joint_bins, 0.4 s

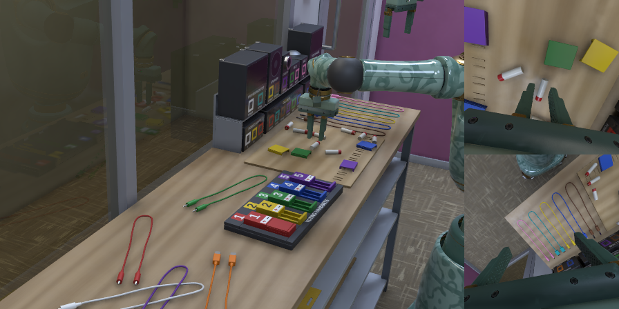R joints 140 38 -105 99 -99 117 -151, 480 -185 1109, 0 0 -100, 19 98 0, 110. L joints 106 50 -105 105 117 -93 5, 502 255 854, -1 2 -100, 98 21 0, 25. Torso joints 243. Base. Camera -379 1810 1555, 56 -73 -40, -78 -62 4

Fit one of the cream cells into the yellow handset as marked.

128 128 128 128 128 128 128 255 124 122 129 125 124 132 124 59 128 128 128 128
